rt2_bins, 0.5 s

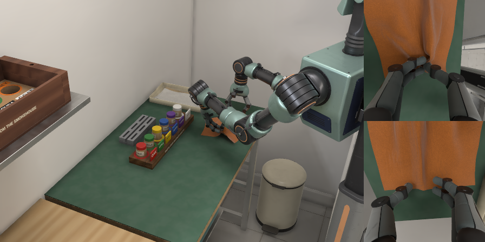R 619 -117 37, 1 4 -100, 91 42 3, 40, tips 0 -33 146, 12 25 147, -12 24 147. L 550 59 41, -16 -43 -89, -87 -36 33, 0, tips 0 7 142, 12 -4 145, -12 -6 144. Base. Camera -577 1224 1106, 65 -54 -54, -63 -77 2

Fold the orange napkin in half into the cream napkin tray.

0 132 131 128 126 128 128 213 128 136 126 128 122 126 128 123 126 128 128 128 128 128 128 255 128 128 128 128 128 128 128 128 128 128 128 128
